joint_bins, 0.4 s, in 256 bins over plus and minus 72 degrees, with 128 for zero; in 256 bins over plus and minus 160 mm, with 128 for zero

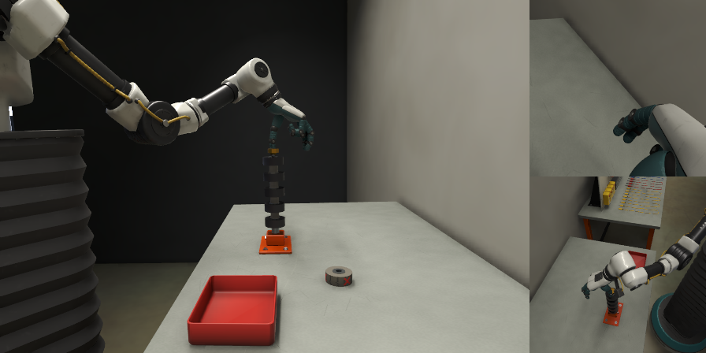R joints 45 -2 71 -21 -84 31, 640 -268 284, 0 1 -100, 83 -55 0, 83, tips 21 -4 124, 24 95 126, 7 94 125, -10 40 66, -21 39 60. Torso joints 462. Base. Camera -146 -886 344, 73 67 -14, 67 -74 -3

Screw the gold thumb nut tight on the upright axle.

123 131 137 131 124 126 200 125 129 128 128 128 128 128 128 128 128 128 128 128 128 128 128 128 128 128
